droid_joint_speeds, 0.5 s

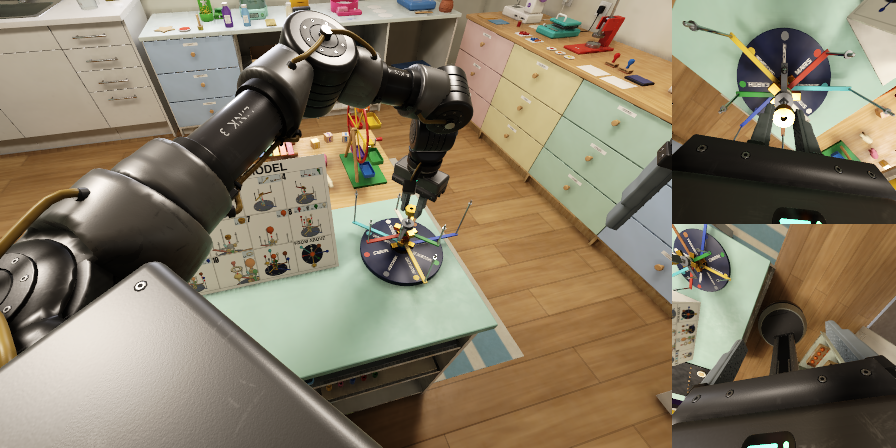R joints 156 10 -133 109 -41 52 -173, 441 -120 471, 0 0 -100, 0 -100 0, 110. L joints 100 14 -120 67 -68 20 138, 634 199 169, 0 0 -100, 11 99 0, 27. Torso joints 749. Base. Head 36 48. Camera 114 46 683, 54 39 -74, 59 -81 0

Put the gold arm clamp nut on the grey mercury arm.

[0.00, 0.00, 0.00, 0.00, 0.00, 0.00, 0.00, 0.00, -0.05, 0.00, 0.00, -0.02, 0.02, -0.03, 0.00, 0.85, 0.000, 0.000, 0.000, 0.000, 0.00, 0.00]
